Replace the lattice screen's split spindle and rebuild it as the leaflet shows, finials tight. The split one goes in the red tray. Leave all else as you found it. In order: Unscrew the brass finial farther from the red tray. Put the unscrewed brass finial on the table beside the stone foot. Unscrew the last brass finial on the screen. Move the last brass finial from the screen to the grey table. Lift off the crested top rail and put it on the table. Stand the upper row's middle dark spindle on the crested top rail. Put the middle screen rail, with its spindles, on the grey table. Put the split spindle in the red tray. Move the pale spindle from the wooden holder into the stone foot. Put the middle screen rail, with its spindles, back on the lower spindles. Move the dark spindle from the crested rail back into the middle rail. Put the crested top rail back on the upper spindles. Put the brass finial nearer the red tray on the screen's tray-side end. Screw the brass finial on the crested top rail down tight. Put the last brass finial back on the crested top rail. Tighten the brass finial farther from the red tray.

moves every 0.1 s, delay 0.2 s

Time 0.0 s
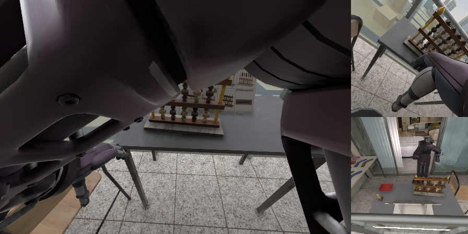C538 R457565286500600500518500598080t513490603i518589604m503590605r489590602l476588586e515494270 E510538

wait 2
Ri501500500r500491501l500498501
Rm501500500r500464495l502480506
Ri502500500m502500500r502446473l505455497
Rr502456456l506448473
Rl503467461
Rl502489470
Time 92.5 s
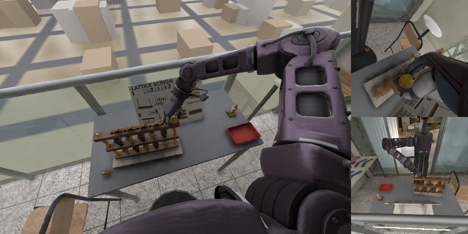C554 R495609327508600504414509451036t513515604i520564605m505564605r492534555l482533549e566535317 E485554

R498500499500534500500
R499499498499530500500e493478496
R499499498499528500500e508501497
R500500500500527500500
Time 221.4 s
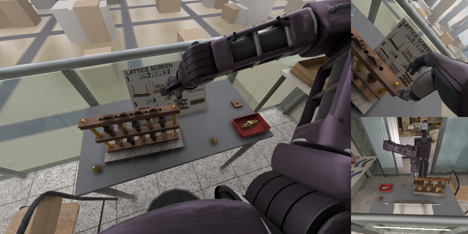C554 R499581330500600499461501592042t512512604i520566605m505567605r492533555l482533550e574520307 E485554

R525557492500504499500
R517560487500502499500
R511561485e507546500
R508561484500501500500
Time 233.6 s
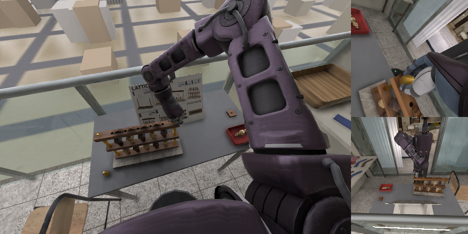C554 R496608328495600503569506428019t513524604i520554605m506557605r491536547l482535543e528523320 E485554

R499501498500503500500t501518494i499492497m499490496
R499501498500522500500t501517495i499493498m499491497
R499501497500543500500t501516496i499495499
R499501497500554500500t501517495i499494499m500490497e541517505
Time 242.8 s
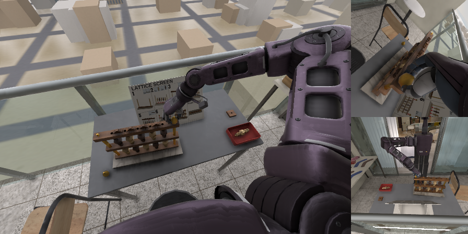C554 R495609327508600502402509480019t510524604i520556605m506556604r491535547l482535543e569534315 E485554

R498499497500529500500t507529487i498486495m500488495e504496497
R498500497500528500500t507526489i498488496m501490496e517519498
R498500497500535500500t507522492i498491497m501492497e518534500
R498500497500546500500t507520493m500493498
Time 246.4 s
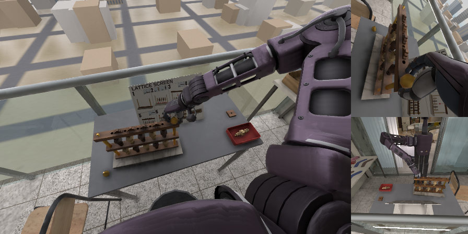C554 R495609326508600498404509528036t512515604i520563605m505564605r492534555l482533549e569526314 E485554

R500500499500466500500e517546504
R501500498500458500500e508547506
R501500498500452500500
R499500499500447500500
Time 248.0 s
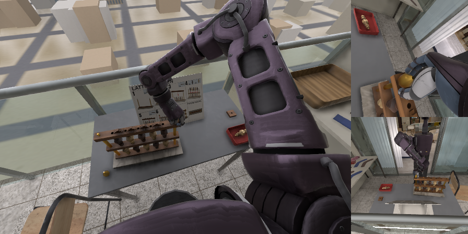C554 R496609327494600504581508442036t512515604i520563605m505564605r492534556l482533550e528524321 E485554

R500500499
Rt500504500i500495500m500495500
hold
Rt500504500m500495500
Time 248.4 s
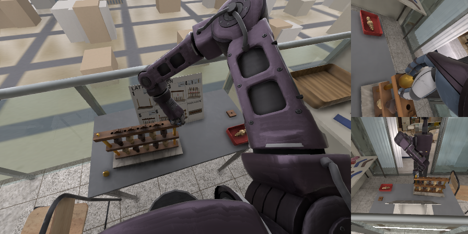C554 R496609327493600504582508444036t512515604i520563605m505564605r492534556l482533550e527524321 E485554

Rt500503500i500496500m500495500
Rt500503500i500496500m500496500
Rt500503500
Rt500503500m500501500
Rt501518495i498492497m500491496r500500499l500500499
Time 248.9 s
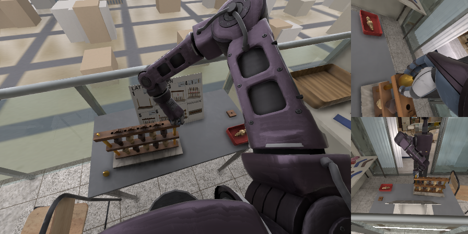C554 R496609327493600504582508444024t513520604i520556605m505557605r492534556l482533550e528524321 E485554

Rt504537483i497481493m499480491r500500497l501500498
Rt508548467i496473487m498472484
R499499498501511500500t508546469m498474485l501501498
R499499498501533500500t507545471i496476489m499474486r500500498l501500498e510503502
R499500498500550500500t505540477i497479491m499477489r500500498
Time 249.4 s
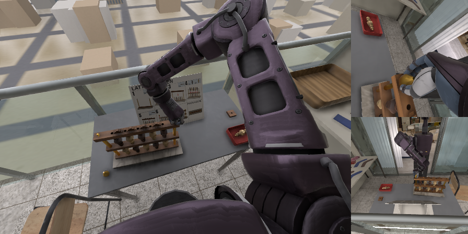C554 R496609327493600504582508443018t513523604i520554604m505556605r492534553l482533548e528524321 E485554

R499500498500557500500t504534483i497483493m499481491r500500498l500500498
R499500497500559500500t503527489i495489497m500484494r500500498l500500498e542516503
R498500497500558500500t501519494i493497499m501488496r500500498e552524501
R497500497500558500500t501511497i495497499m501491497r500500498l500500498e555527497
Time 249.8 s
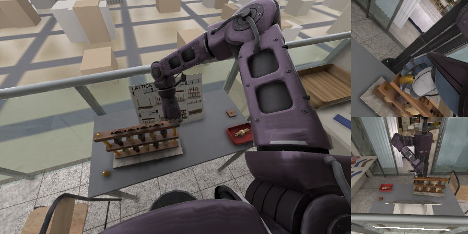C554 R496609327499600508524508403016t513524604i525550604m504556605r492533551l483533546e535527322 E485554

R497500498501559500500t501508498i497497499m501493498r500501498e553522492
R498500499501558500500t500506498i498498499m501495498l500501499
R498500500500558500500t500506499i499498500m501495499e541503485
R499500500500555500500t500510498i499496499m500493498r499501500l500501500
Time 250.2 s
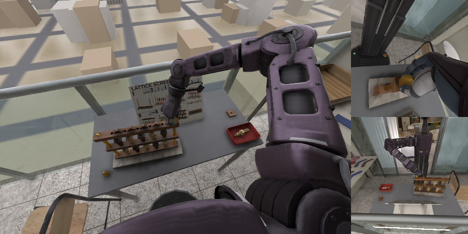C554 R495609327505600507452508413020t513522604i520554605m505556605r492533549l482533544e556536321 E485554

R499500500500549501500t501518495i499492498m500490497l500501500e522490487
R499501500500544500500t502526490i498487495m499485494r500501500
R499501500500539500500t502524491i498488496m500486494r500501499
R499500500500533500500t502522493i498489497m500487495e494476496
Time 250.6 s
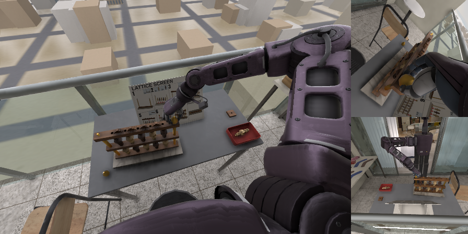C554 R495609327508600501402508480020t513522604i520554605m505556605r491535548l482534544e569534316 E485554

R499500499500530499500t502521493i498490497r500501499l500501499e507499497
R499500499500530499500t502519494i498491497m499489496e515522499
R500501499500537500500t503516495i498494498m499491497e517535500
R500501500500547500500t503512497i499496499m499493498
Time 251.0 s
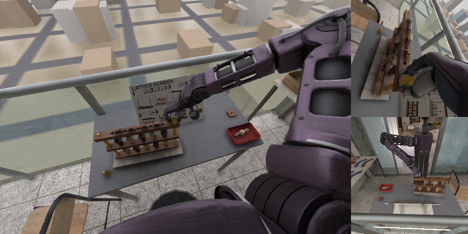C554 R495609326508600497404509527020t512522604i520553605m506556605r492536547l482535543e569527313 E485554

R500500500500554499500t502508498i499497499m500494498
R500500500500558499500t501510497i499495498m500492497e476515514
R500501500500559500500t501511497i499494498m500491497e458494517
R500501499500560499500t501514496i499493498m500490497e441471517
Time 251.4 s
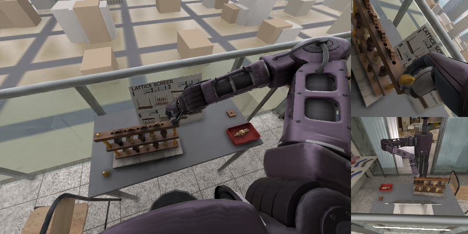C554 R495609327504600492443509582021t513522604i520555605m505557606r492536547l482536543e571539315 E485554

R500500499500559498500t503522493i498489497m499487495e430457511
R500500498500558498500t504530488i498485495m499483493e428455501
R501500498500558498500i498486495e430458492
R501500498500560498500t504528489i498487495m500484493e444473491
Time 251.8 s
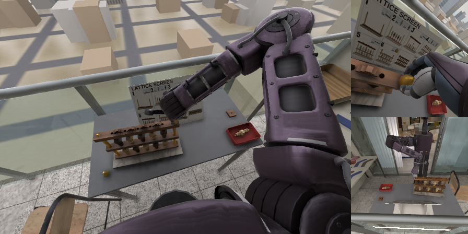C554 R495610327496600491524509597020t512522604i520553605m505556605r492536547l482536543e550530321 E485554

R501500498500547498500t503524491i498489497m500486495
R500500498500524499500t503520493i498491497m499488496
Rt502516495i498493498m499490497
Rt502512497i498495499m499492498
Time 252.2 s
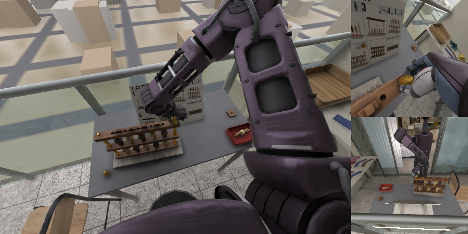C554 R496609328493600496582508557019t512523604i521553605m506556605r492536547l482536543e529519319 E485554

Rt501509498i499497499m500494498
R499500498t500505499i500498499m500497499
Rt500501500i500499500m500499500
R499500498500498500500t500498500i500501500m500502500
R499500498500497500500t500496500i500504500m500504500
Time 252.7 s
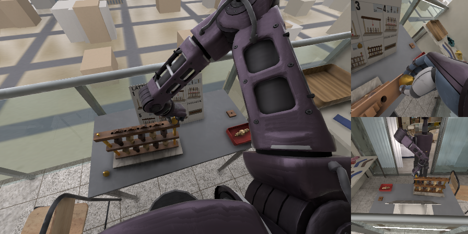C554 R496609327493600496583508555021t513521604i520554605m505556606r492536547l482536543e528519319 E485554

R499500499500484500500t500493500i500509500m500508500r500500501l500500501
R499500499500463500500i500510500r500499504l500498504e509491496
R499499499500448500500t500497500i500506500m500504500r500499503l500499503
R499499498500443500500i499501500m500500499r500498505l501498504e534498499
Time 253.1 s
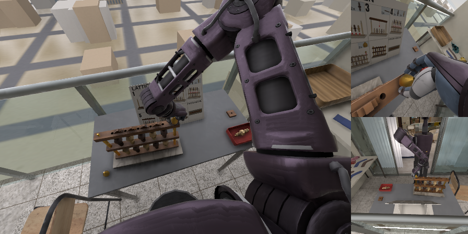C554 R496610327494600495572508569032t513516605i520561605m505562606r492536548l481535543e529519319 E485554

R498499498500442500500r500499504l500500502e553514503
R499500498500443501500t500501500r500499504e569532502
R499500499500443501500r500500502l500500501e576542497
R500500499500442501500l501499502e571544489
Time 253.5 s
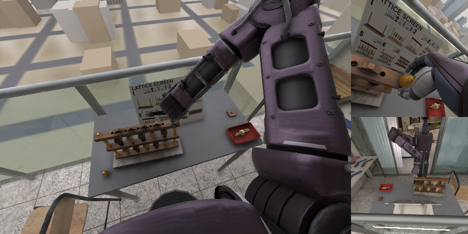C554 R495609327500600491509509599037t513514604i520564605m505564605r492534553l482533547e542518319 E485554

R500499499501443500500r500500501l501499502e553528485
R499500498500445501500
R498499499500451501500l500500501
R498499500500461501500
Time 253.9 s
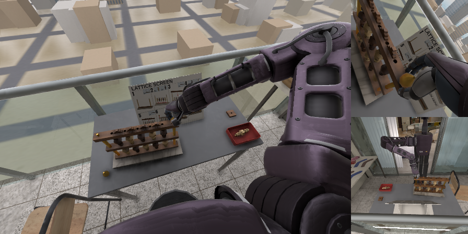C554 R495609326507600494425509566036t513515605i519564605m505563605r492534555l482533549e568533315 E485554

R499499501500470501500e488479499
R500499501500473500500e499502501
R499499500500471500500e513528502
R500500498500464500500e515547504
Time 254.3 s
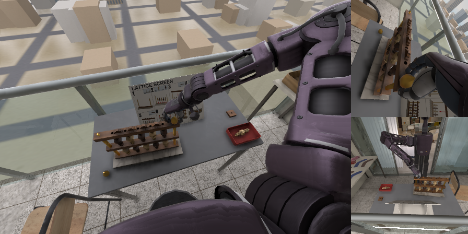C554 R495609327508600498402509517036t513515605i519564605m505563605r492534556l482533550e568525314 E485554

R501500499500457500500
R501500499500451500500
R499500498500446500500
R498500498500443500500e468510515
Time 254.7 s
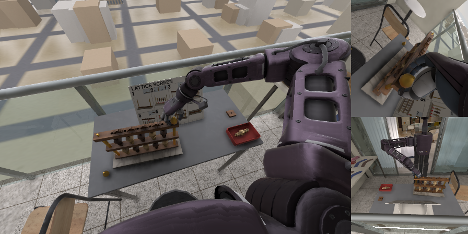C554 R495609327508600503407509464036t513515605i519564605m505563605r492534556l482533550e571539315 E485554

R499500499500442500500e461499515
R500499499500441500500e454482513
R500499499500442500500e451472509
R500499500501442500500e449467504
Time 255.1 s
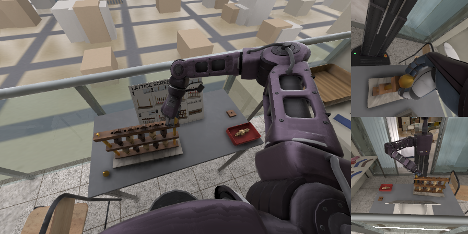C554 R496609326503600507464508407036t513515605i519564605m505563605r492534556l482533550e559544321 E485554

R500500500501442499500e449467499
R500500500502442499500e452469495
R501500501502441499500e460473492
R501499501501456499500
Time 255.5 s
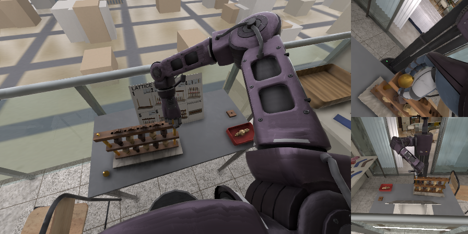C554 R496609327496600507545508411036t513515605i519564605m505563605r492534556l482533550e539532323 E485554

R500499500500479499500e489493497
R500499499
hold
Rt500501500i500499500m500499500
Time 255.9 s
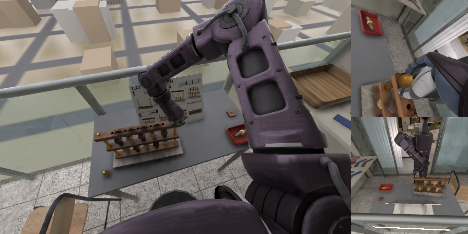C554 R496609327493600504583508444036t513515605i519564605m505563605r492534556l482533550e528525321 E485554

Rt500505500i500495500m500495500
hold
Rt500505500i500495500m500496500
Rt500504500i500495500m500496500
Rt500501500i500499500m501500500
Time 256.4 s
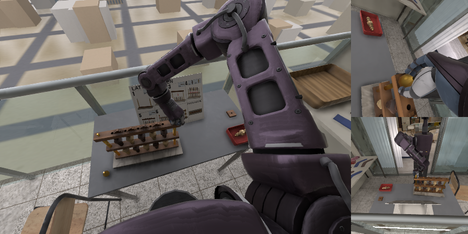C554 R496609327494600504582508444031t513517605i519561605m505561605r492534556l482533550e528524321 E485554

Rt501518494i499492497m500492497r500500499l500500499
Rt504538482i498481493m499483492r500500497l500500498
Rt508550465i497473487m499475486l501500498
R500499498500514500500t509548466l501500498
R500499498501537500500t509548466i496472487m500474486r500500498l501500498e513504502
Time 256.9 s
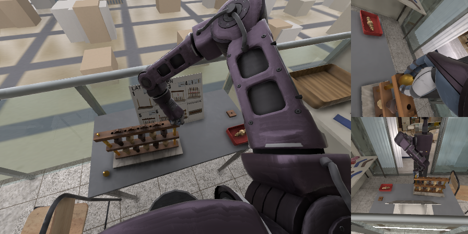C554 R496609327494600504582508444021t512522604i519556605m505557604r492534555l482533549e528525321 E485554

R500499497501552500500t508544471i497474488m501476487r500500498e520504502
R500499497500557500500t507539478i497478492m501480491r500500498l500500498
R499500498500557501500t506533484i497482494m500484493r500500498l500500498e543516503
R499500498500557500500t505526490i498487496m500488496r500500498e555525501
